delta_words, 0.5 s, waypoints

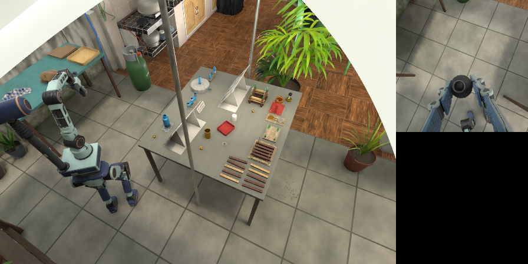R -1092 1263 1479, -7 94 33, 98 1 18, 40. Base. Camera 1638, -5 79 61, 100 7 0

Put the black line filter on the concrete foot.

R right 0 close 3 B528513470
